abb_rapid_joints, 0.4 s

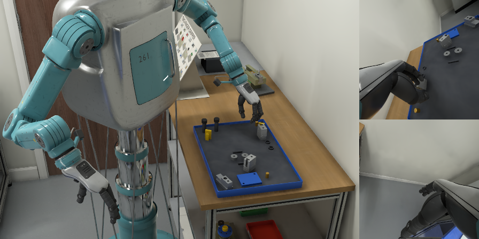R joints -22 29 46 124 53 -83 -15, 287 -482 1093, 0 0 -100, 100 0 0, 96, tips 15 -12 123, 21 106 124, 4 106 125. L joints -17 63 -24 118 16 -40 47, 317 335 952, 0 1 -100, -99 15 1, 30, tips 15 -24 124, 24 -69 125, 6 -69 125. Torso joints 513. Base. Camera 949 -1106 1888, -47 71 -52, 84 55 -1
T_ROB_R: MoveAbsJ [-22.3,29.0,45.9,123.7,52.8,-83.0,-14.9], vmax, fine, tool0;
T_ROB_R: g_MoveTo 96.0;
T_ROB_R: Set_thumb [15.0,-12.0,123.1];
T_ROB_R: Set_index [21.2,105.6,124.3];
T_ROB_R: Set_middle [4.0,106.3,125.3];
T_ROB_L: MoveAbsJ [-17.1,63.3,-24.1,117.9,15.6,-39.9,46.9], vmax, fine, tool0;
T_ROB_L: g_MoveTo 30.3;
T_ROB_L: Set_thumb [15.2,-24.2,124.3];
T_ROB_L: Set_index [23.9,-69.5,125.4];
T_ROB_L: Set_middle [6.0,-69.4,124.8];
Set_torso [513.4];
Set_base [0.0,0.0,0.0];

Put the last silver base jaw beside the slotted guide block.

T_ROB_R: MoveAbsJ [-22.3,29.0,45.9,123.6,52.9,-83.0,-14.9], vmax, fine, tool0;
T_ROB_L: MoveAbsJ [12.2,56.5,-49.8,112.2,38.9,-38.2,9.2], vmax, fine, tool0;
T_ROB_L: g_MoveTo 30.7;
T_ROB_L: Set_thumb [15.4,-23.7,124.3];
T_ROB_L: Set_index [23.7,-69.4,125.2];
T_ROB_L: Set_middle [6.0,-69.5,124.7];
